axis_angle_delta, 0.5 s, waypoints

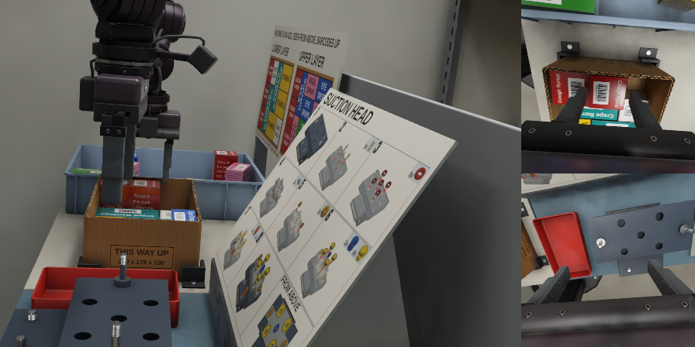R 408 -348 220, 0 0 -100, 0 -100 0, 110. L 406 138 113, 0 0 -100, 100 6 0, 60. Base. Camera 491 -1118 409, 10 97 -22, 99 -8 9

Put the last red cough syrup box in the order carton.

right position: 0.0 0.0 0.0
left position: 3.2 6.9 2.8; rotation: 0.49 -0.87 0.04 0.5; gripper: 6.4
base: 0.0 0.0 0.0
